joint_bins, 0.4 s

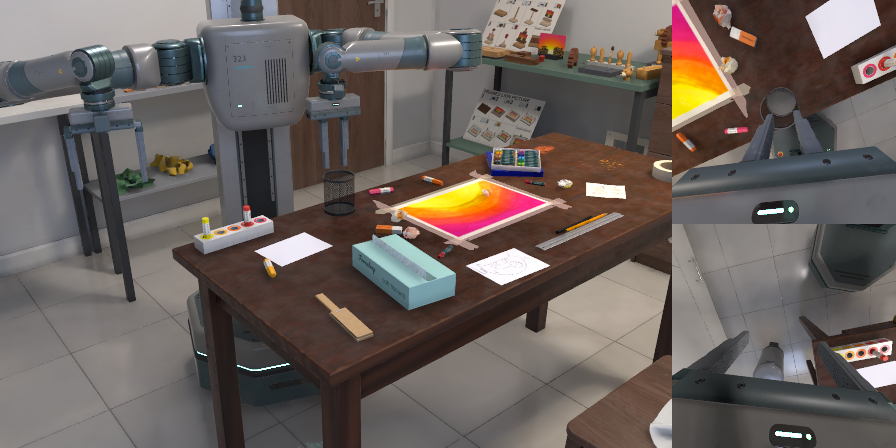R joints 90 72 -76 118 97 -102 47, 484 -422 168, 0 0 -100, 0 100 0, 128. L joints 97 34 -89 132 95 -90 -80, 442 114 131, 4 0 -100, 5 -100 0, 36. Torso joints 580. Base. Camera 1997 -348 686, -87 26 -41, 29 96 -2

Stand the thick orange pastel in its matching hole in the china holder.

128 128 128 128 128 128 128 255 116 177 131 110 168 117 88 72 128 128 128 128
